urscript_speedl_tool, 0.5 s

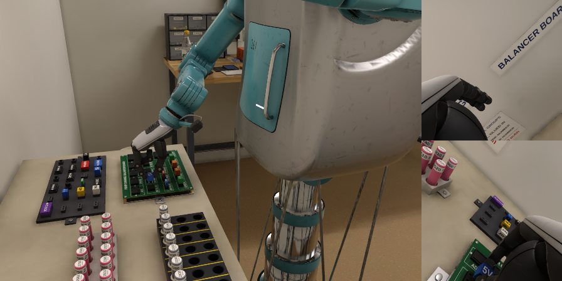R -151 415 767, -1 100 0, -97 -1 -23, 3, tips 15 34 124, 16 59 126, 6 45 63. L -291 -30 637, 0 100 0, 97 0 25, 96, tips 15 12 123, 21 -106 124, 4 -106 125. Base. Camera 476, 0 39 92, 100 0 0

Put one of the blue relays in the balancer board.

speedl(in_tool([0.000, -0.001, 0.021, 0.00, 0.00, 0.00]), a=5) # right
rq_move(254) # right
set_thumb([0.000, 0.000, 0.000]) # right
set_index([0.000, 0.000, 0.000]) # right
set_middle([0.000, 0.000, 0.000]) # right
speedl(in_tool([0.000, 0.000, 0.000, 0.00, 0.00, 0.00]), a=5) # left
rq_move(0) # left
set_thumb([0.000, 0.000, 0.000]) # left
set_index([0.000, 0.000, 0.000]) # left
set_middle([0.000, 0.000, 0.000]) # left
set_base([0.000, 0.000, 0.000])
